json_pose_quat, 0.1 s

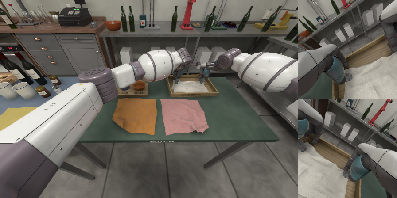R 899 -394 858, 0 5 -100, 100 2 1, 0, tips 21 39 153, 26 56 152, 9 56 79. L 914 -210 849, -1 -5 -100, -100 -2 1, 17, tips 21 -32 153, 23 -85 155, 9 -54 90. Base. Head 0 46. Camera 233 0 1333, 70 0 -72, 0 -100 0
{"right": {"position": [0.899, -0.394, 0.858], "rotation": [0.014, -0.698, -0.716, -0.018], "gripper": 0.000, "thumb": [0.021, 0.039, 0.153], "index": [0.026, 0.056, 0.152], "middle": [0.009, 0.056, 0.079]}, "left": {"position": [0.914, -0.210, 0.849], "rotation": [0.019, 0.715, -0.699, 0.013], "gripper": 0.017, "thumb": [0.021, -0.032, 0.153], "index": [0.023, -0.085, 0.155], "middle": [0.009, -0.054, 0.090]}, "base": [0.000, 0.000, 0.000], "head": [0.001, 0.801]}

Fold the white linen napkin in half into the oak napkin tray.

{"right": {"thumb": [0.022, 0.049, 0.150], "index": [0.028, 0.049, 0.149]}, "left": {"middle": [0.009, -0.054, 0.093]}}
